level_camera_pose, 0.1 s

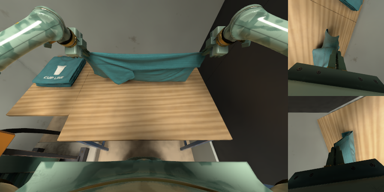R 323 285 483, 0 81 58, -1 58 -81, 3. L -306 291 483, 0 82 57, -1 -57 82, 4. Base. Head 0 55. Camera 565, 0 82 57, 100 0 0
R581571371500581558499558419003 L424573371500582557499443582004 B500500500 E500500

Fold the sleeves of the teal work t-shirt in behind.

R581572370500582558499558418000 L424573370500582557499443582001
